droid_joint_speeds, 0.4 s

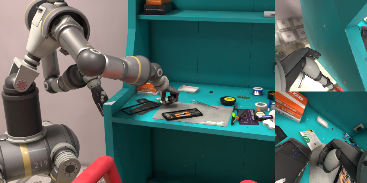R joints -13 80 25 116 67 -36 10, 572 -402 753, 0 0 -100, 96 27 0, 0, tips 15 35 90, 16 44 91, 6 37 58, -8 34 51, -18 34 47. L joints 33 -1 -69 120 0 -85 133, 356 -233 727, -15 -90 -41, -48 -30 83, 81, tips 13 10 103, 18 -89 104, 3 -89 105, -11 -90 102, -24 -88 86. Torso joints 112. Camera -230 -1834 1407, 39 86 -34, 90 -43 -3

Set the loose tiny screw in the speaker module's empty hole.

[-0.03, 0.10, 0.02, -0.16, 0.71, 0.05, -0.94, 1.00, 0.000, 0.000, 0.000, 0.000, 0.000, 0.000, 0.000, 0.000, 0.000, 0.000, 0.000, 0.000, 0.000, 0.000, 0.000, 0.00, 0.00, 0.00, 0.00, 0.00, 0.00, 0.00, 0.00, 0.000, 0.000, 0.000, 0.000, 0.000, 0.000, 0.000, 0.000, 0.000, 0.000, 0.000, 0.000, 0.000, 0.000, 0.000, 0.000]
